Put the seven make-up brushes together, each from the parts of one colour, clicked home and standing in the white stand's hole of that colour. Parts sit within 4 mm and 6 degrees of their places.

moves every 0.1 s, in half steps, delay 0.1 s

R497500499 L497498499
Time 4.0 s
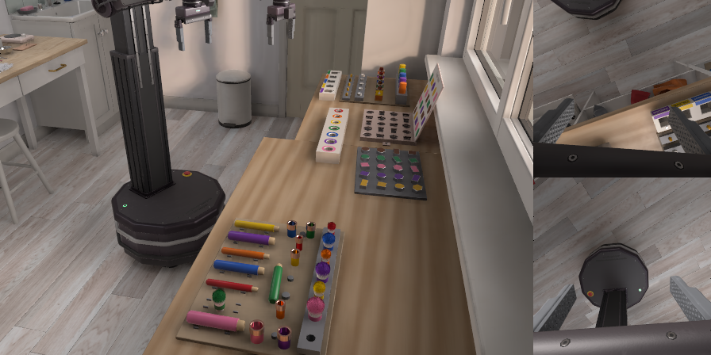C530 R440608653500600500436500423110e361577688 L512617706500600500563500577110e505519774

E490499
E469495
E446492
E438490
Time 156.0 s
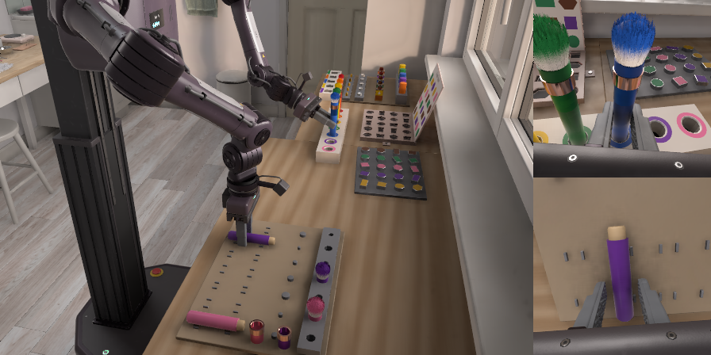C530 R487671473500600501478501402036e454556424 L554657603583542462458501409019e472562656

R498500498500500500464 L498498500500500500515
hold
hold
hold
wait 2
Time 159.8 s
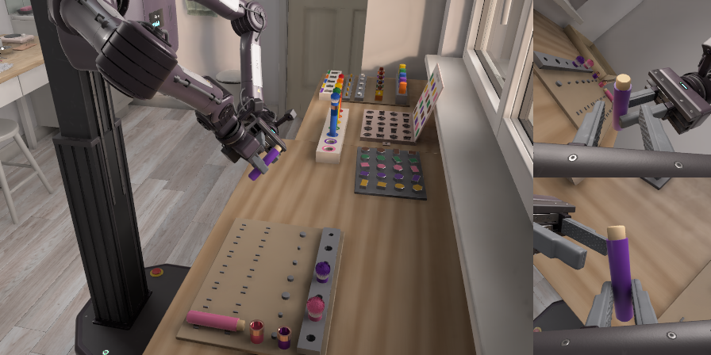C530 R496647513546582534560500420020e452552422 L500642523503493400433426503040e484582633

L502498479
L501498467
L500496461
L498496466
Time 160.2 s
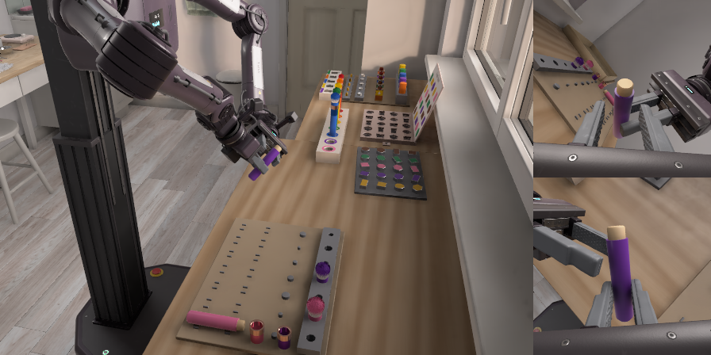C530 R496647513546582534560500420020e452552422 L500642517503493400433426503040e485583631

L499496476
L497498488
hold
hold
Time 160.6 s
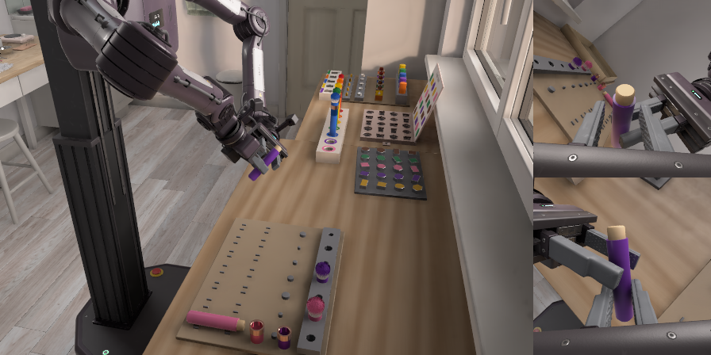C530 R496647513546582534560500420020e452552422 L500641513504493400433426503040e486584628

L498498502500500500460
hold
hold
hold
hold
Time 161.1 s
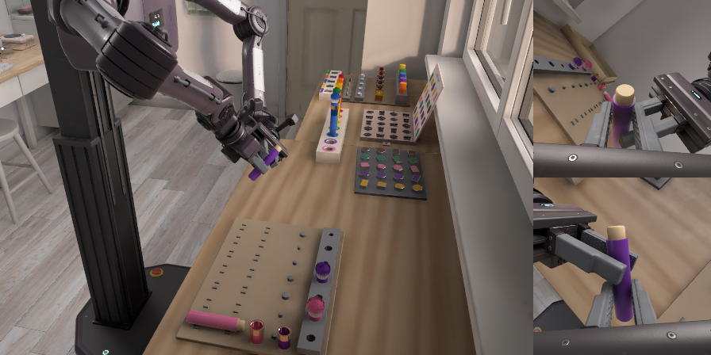C530 R496647513546582534560500420020e452552422 L500641513504493400433426503021e486584628

hold
R498498500500500500516
hold
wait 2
R498500500
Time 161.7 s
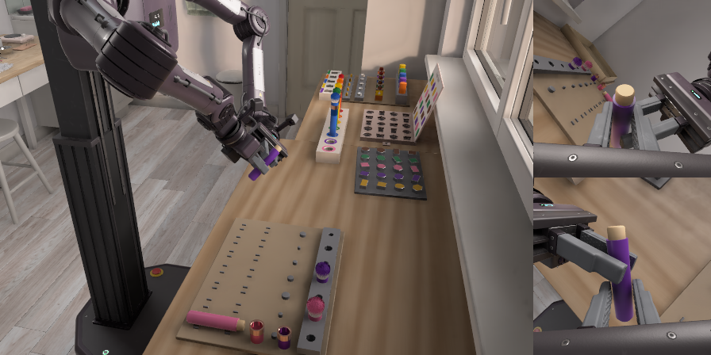C530 R496647513545582534560500420031e452552422 L500641513504493400433426503020e486584628

hold
R498498498
R492488493
R489480486500500500503
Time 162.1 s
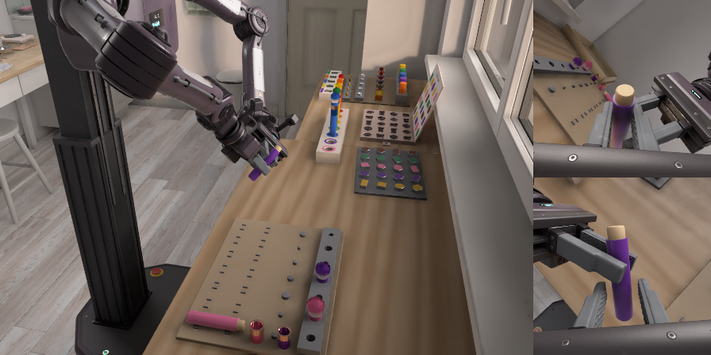C530 R496647512545582534560500420036e452552422 L501641513504493400433426503020e486584628

R495478466497498503500
R504480446492498508500 L498500498
R519494430488496511500e482466485 L498502498503498495500
R533508417487496513500e490470494 L498506498508496490500
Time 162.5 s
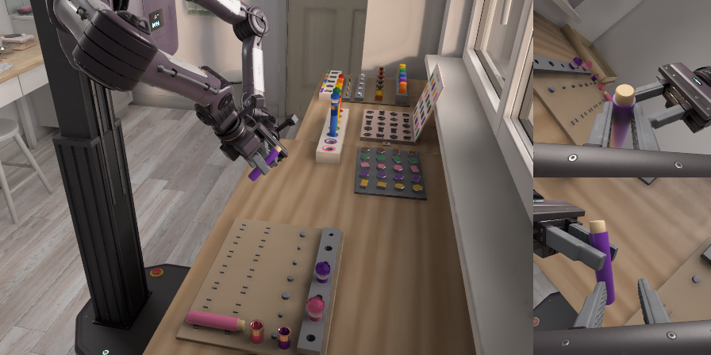C530 R496642503542585531561499421038e446547418 L500641513504493400433426503020e486584628

R540516411485496516500e502474498 L498510500513492483500
R542516411485494518500e511478504 L498512500518490478500
R542514413485494516500e514486507 L498514498519490475500
R540514411485494516500e512502508 L496516499521490475500
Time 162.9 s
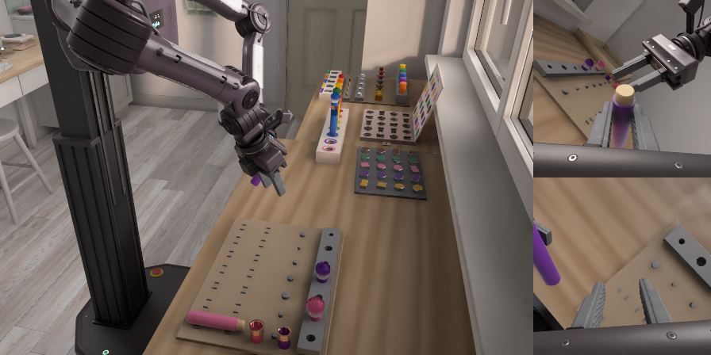C530 R505646483530593523564498423039e445541417 L500644512510503401423437491020e488582628

R540514411485494516500e519504510 L496516499521492475500
R540516411485494516500 L496516499523492474500
R540514413485494516500 L498514498523492474500e499496506
R540514413485494516500 L496516499523494476500e497500507
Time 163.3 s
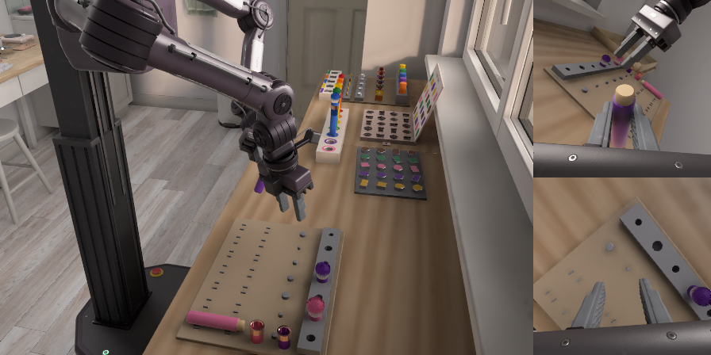C530 R515650463517598514568498427039e449541419 L500648512518517403414456476020e490579629

R540512411485494516500 L494516501523496476500e504496499
R538512414485494516500 L496514501523496476500
R534516423487496515500 L496516499525496476500
R529520438490496512500e544528543 L496514499525498476500
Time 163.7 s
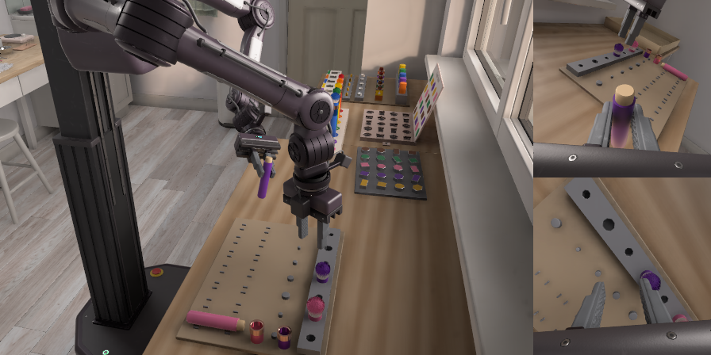C530 R524653444505600504572500430039e458541426 L499652512526530408409478466020e490579629

R518518461493498506500e529530528 L496514501522498479500
R506514482497500503500 L496518501521498483500e500506492
R499506494498500500500 L494518501514500489500e493512497
L496516501507500494500e491514498
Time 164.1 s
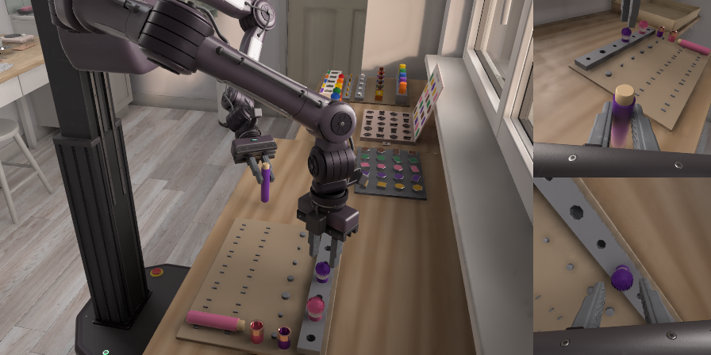C530 R528657436499600501573501431039e464546432 L499656511533541415407498463020e491579627

L498514502503500497500
L500510502
L500504500
hold
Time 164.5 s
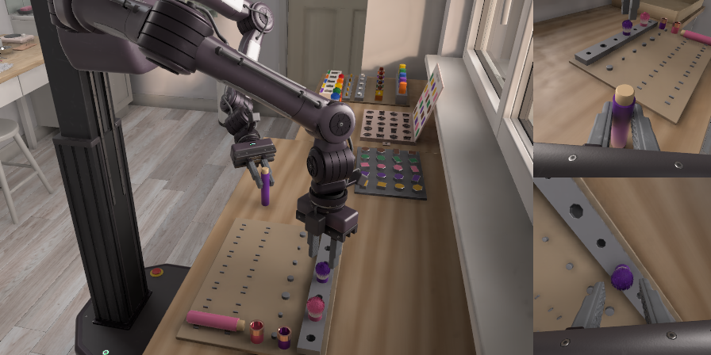C530 R527657436500600500573500431039e465546432 L499659512533543416407500463020e489581627

hold
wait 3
L499500504
hold
hold
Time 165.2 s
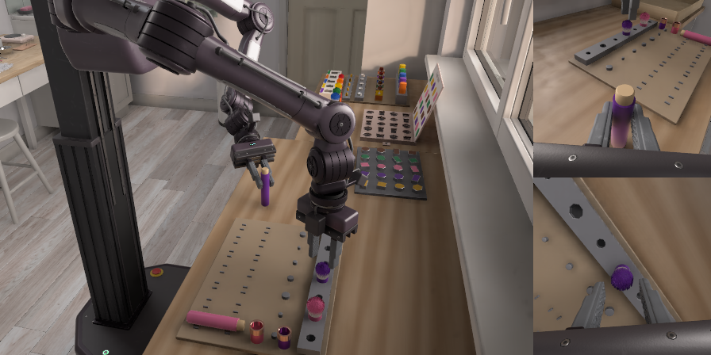C530 R527657436500600500573500431039e464546432 L499659512533542416407500463020e489581627

hold
R498508500
R498522502
R498536502
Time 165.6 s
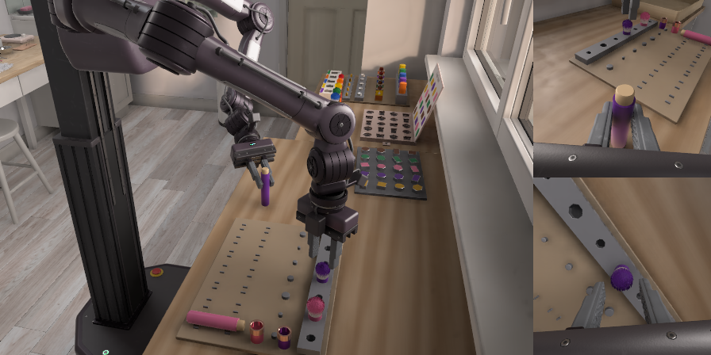C530 R527658436500600500573500431039e465547432 L499659512533542416407500463020e489581627

R498544502
R498540500
R498528502500500498500
R496512501
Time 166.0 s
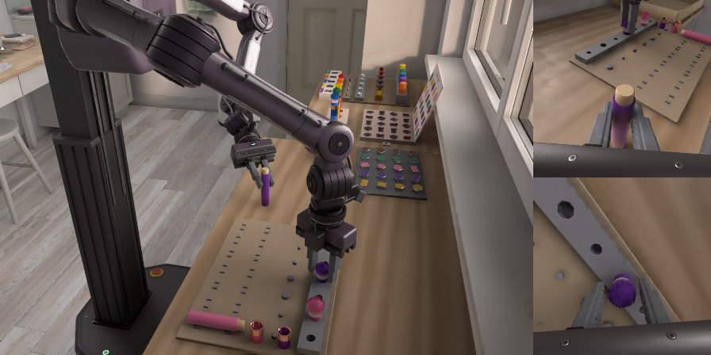C530 R528667437499600500573501431039e467553435 L499659512533542416407500463020e489581627

hold
R498498500
R498498502500500500461
hold
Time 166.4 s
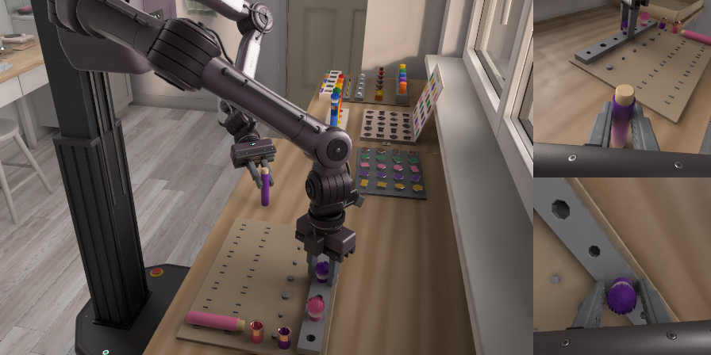C530 R527669437500600500573500431039e467554435 L499659512533542416407500463020e489581627

R498498500
hold
hold
hold
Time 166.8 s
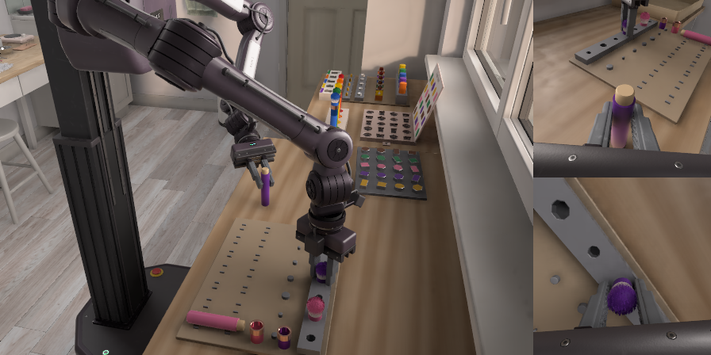C530 R527669437500600500573500431028e467554435 L499659512533542416407500463020e489581627

R497496503
R498482502
R498464498
R492446490
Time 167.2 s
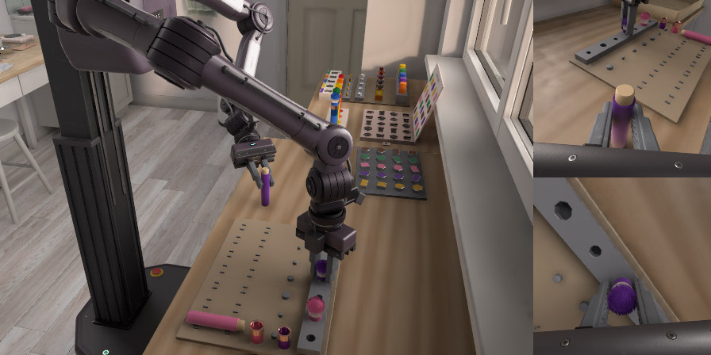C530 R528666437500600500573500431027e466553435 L499659512533542416407500463020e489581627

R482436475
R471450451
R460472429 L498498500
R452486414
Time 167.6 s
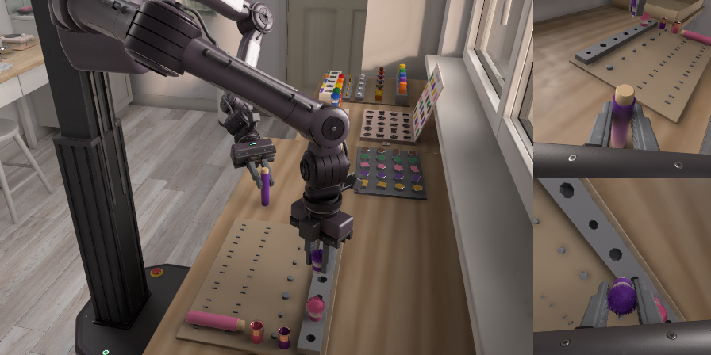C530 R523655428500600500573500431027e461546428 L499659512533542416407500463020e489581627

R451492407
R448496405e461510472
R449498411498500500500e464516477
R458508430e481514488
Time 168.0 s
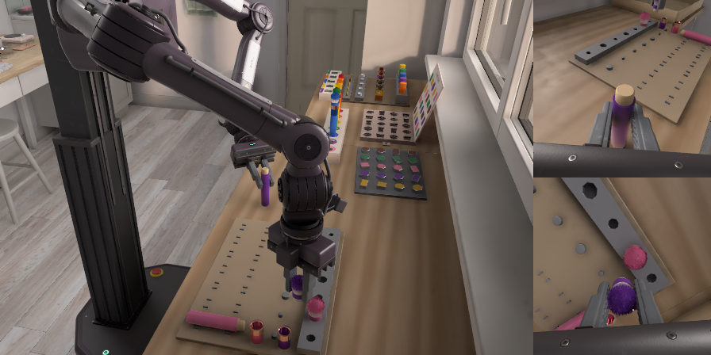C530 R512654407500600500573500431027e450545420 L499659512533542416407500463020e489581627

R470516449
R484520473
R494518491
R498510500
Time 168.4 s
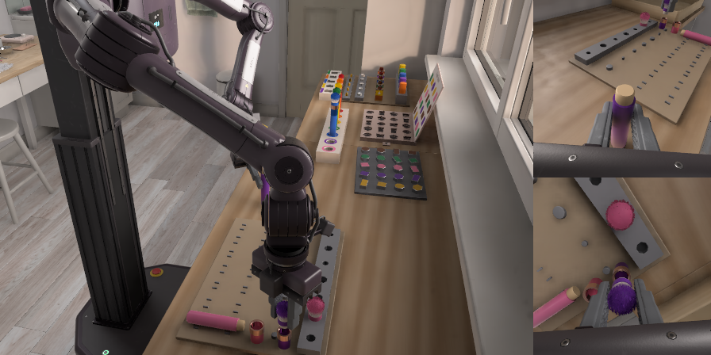C530 R507658398500600500573500431027e447548418 L499659512533542416407500463020e489581627

hold
hold
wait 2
R499496504
hold
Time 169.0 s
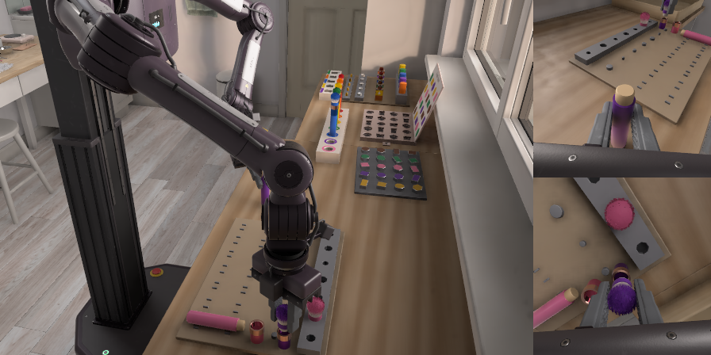C530 R507659397500600500573500431027e447548418 L499659512533542416407500463020e489581627

R499496504
hold
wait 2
R497500503
R497502503
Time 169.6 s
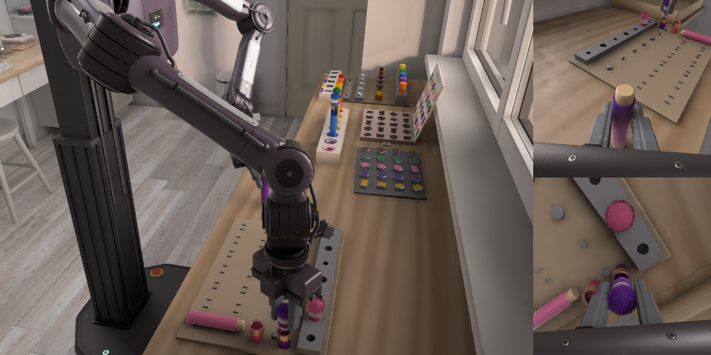C530 R507659398500600500573500431027e447548418 L499659512533542416407500463020e489581627

R497506503
R497510503
R497516505
R499518504
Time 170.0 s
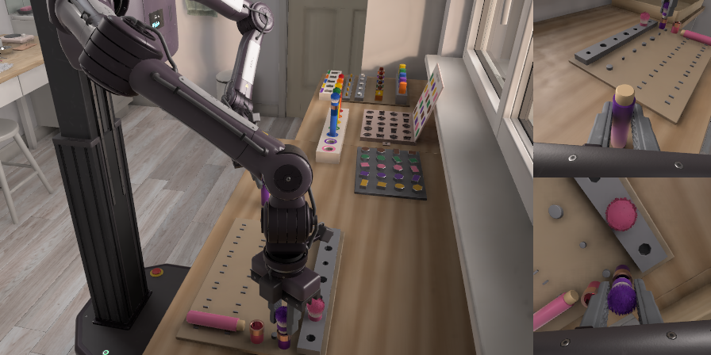C530 R507661398500600500573500431027e447549419 L499659512533542416407500463020e489581627

R497520503
R497522503
R495526503
R495530503
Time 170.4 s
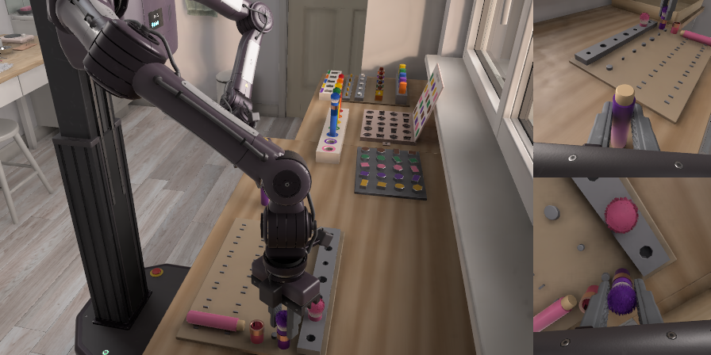C530 R507664398500600499572499431027e449551420 L498658512533542416407500463020e489581627

R492532502
hold
hold
hold
R495510503
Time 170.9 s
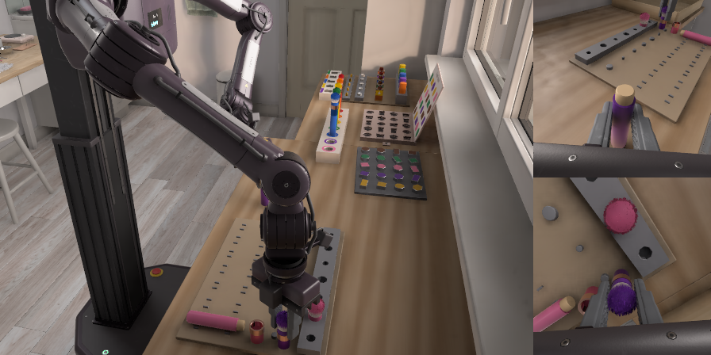C530 R507664398501600499572499431027e449552420 L499658512533542416407500463020e489581627

R495492503
R497476503
R495460505
R493446524
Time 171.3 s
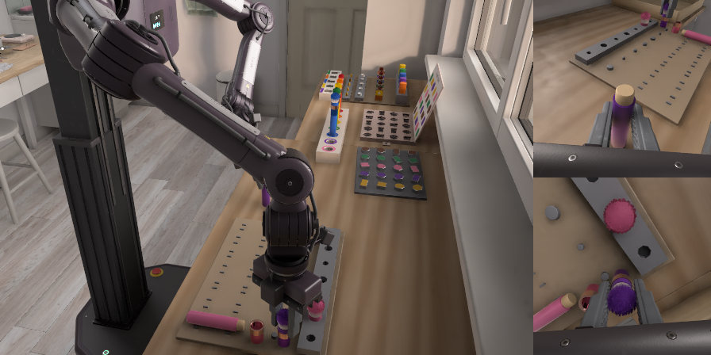C530 R507661398500600500573500431027e448551419 L499659511533543416407500463020e489581627

R493442544
R493456569e486472491
R493470590e492482493
R492478602e498486498
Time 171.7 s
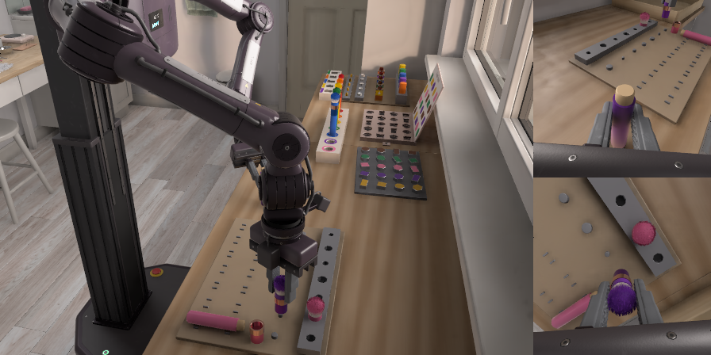C530 R506651410500600499573499431027e442544416 L499659512533542416407500463020e489581627

R490480605
R489480605
R490480605
R490482605
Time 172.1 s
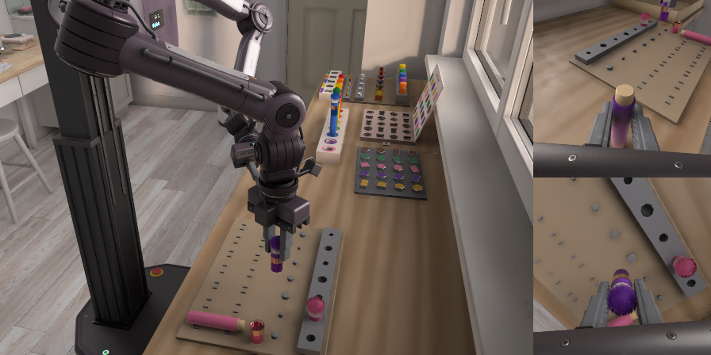C530 R504647432500600499573499431027e441542415 L499658512533542416407500463020e489581627

R490482605
R490480605e539496518
R491480607e544494523
R490482605e545498529
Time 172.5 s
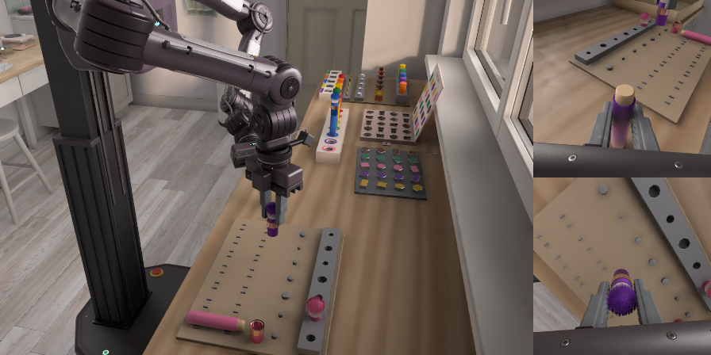C530 R503643455500600499573500431027e446541418 L499658512533542416407500463020e489581627

R490482605e551500534
R490480605e553500537
R490480603e555500543
R490482603e556500551
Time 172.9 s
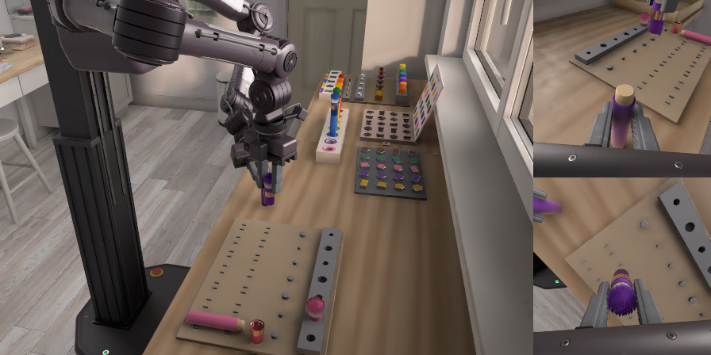C530 R501639478500600499573500431027e457541425 L499659512533542416407500463020e489581627

R490482605e561490560 Le502500498
R490482605e561480570
R492482600e552488568
R491490588e543502564
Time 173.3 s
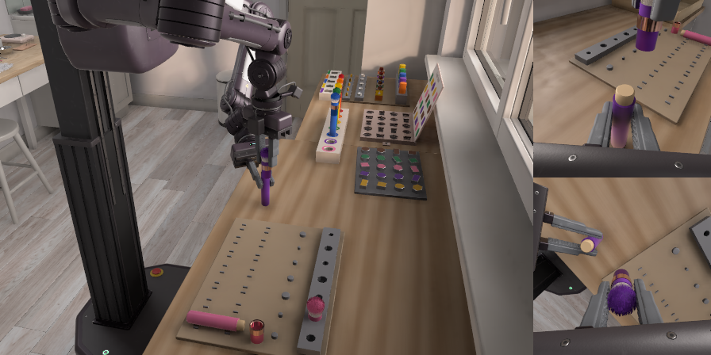C530 R499635501500600499573500431027e470538438 L499658512533542416407500463020e489581627

R491500570e533494558
R495504542e523488540
R496510517e511494520
R499508504502500500500
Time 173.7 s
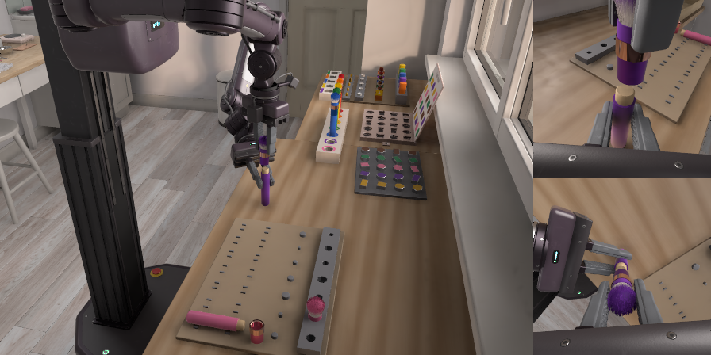C530 R498635515500600499573500431027e478537450 L499658512533542416407500463020e489581627

hold
hold
hold
hold
hold
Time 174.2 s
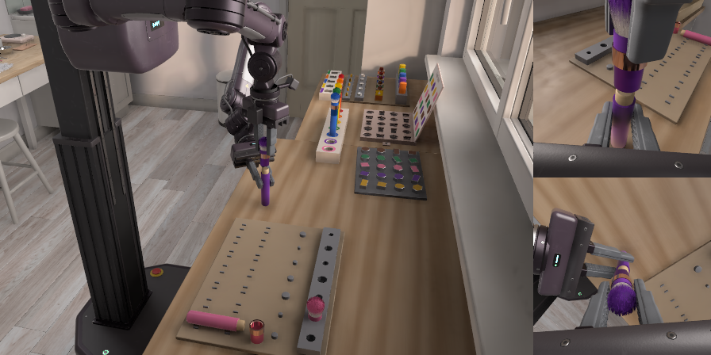C530 R498636515500600500573500431027e478537451 L499659512533542416407500463020e489581627

R497498497
R497500495
R497500497
hold
hold
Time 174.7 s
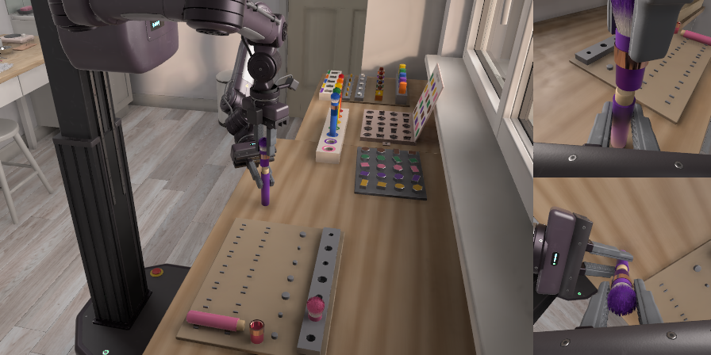C530 R498636514500600500573500431027e478537451 L499659512533542416407500463020e489581627

R498500500
R498504500
R500508500500500498500
R500510498
R498512498
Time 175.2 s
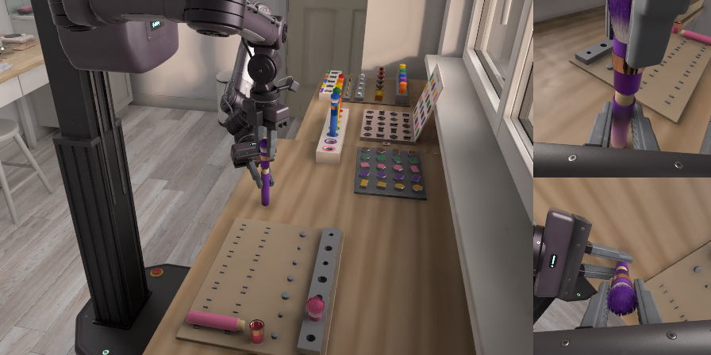C530 R498638514500600500573499431027e478537451 L499659512533542416407500463020e489581627

R498514500
R498514500
R498510500
hold
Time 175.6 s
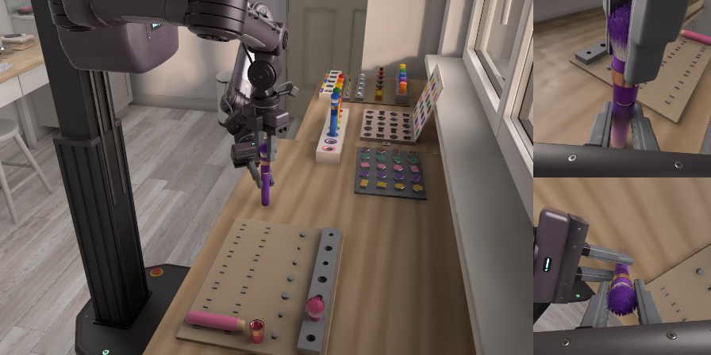C530 R498641514500600500573499431027e478539451 L499659512533542416407500463020e489581627

hold
hold
R498504498
R498510498
R497518497
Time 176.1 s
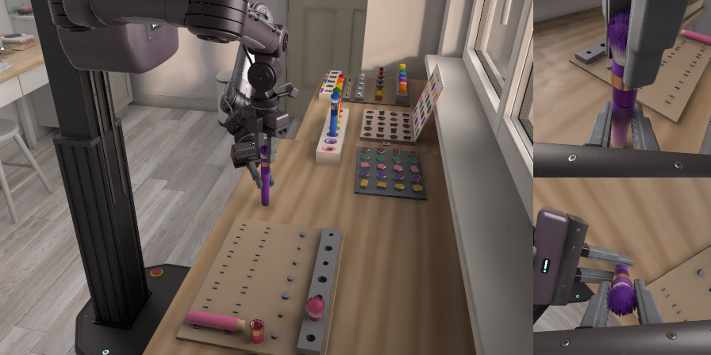C530 R498642514500600500573500431027e478540452 L499659512533543416407500463020e489581627

R495526495
R495530495
R497532495
R494530493
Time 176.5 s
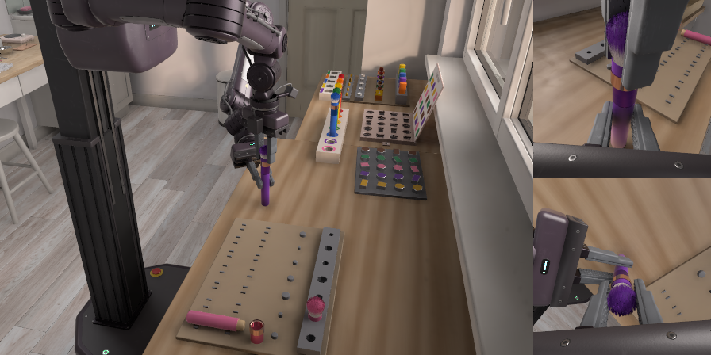C530 R499642515501600500573499431027e478540451 L499659512533542416407500463020e489581627

R492524493
R493512495
R493500495
R493494497
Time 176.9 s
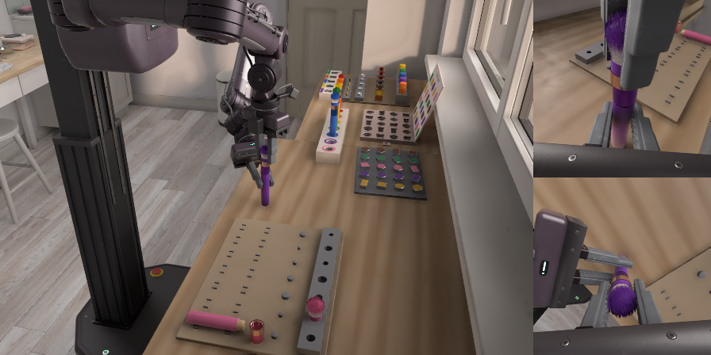C530 R499642515501600500573499431027e478541451 L499659512533543416407500463020e489581627

R494488499
hold
R496494501
hold
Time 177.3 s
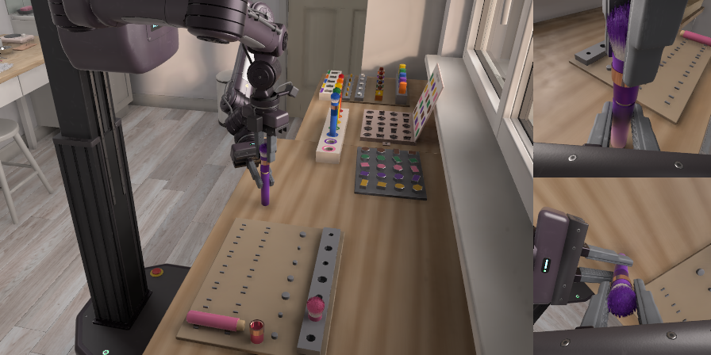C530 R498641514501600499573499431026e478540451 L499658512533542416407500463020e489581627

hold
R498506498e502498502
R498514498e502502502
R495522497e502510502
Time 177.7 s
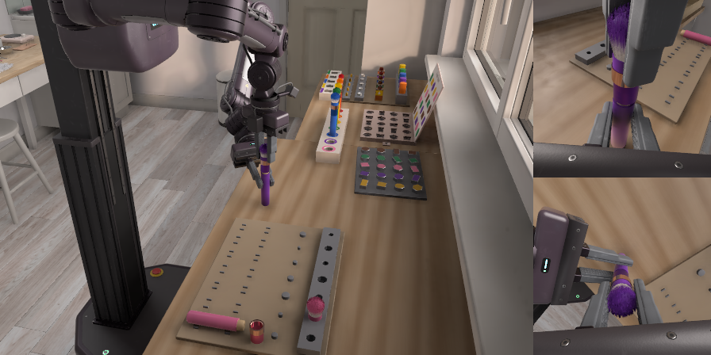C530 R499642514501600500573499431026e478540451 L499658512533542416407500463020e489581627

R495526495
R495532495
R494536493
R494532493
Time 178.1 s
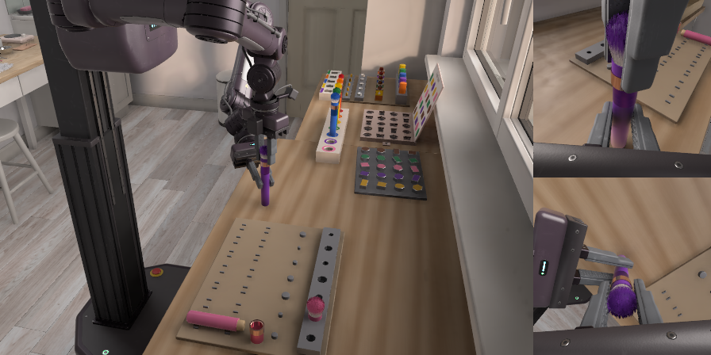C530 R499643515501600500573499431027e478540452 L499659512533542416407500463020e489581627

R495524495
R497512495
R497498497
R496488499
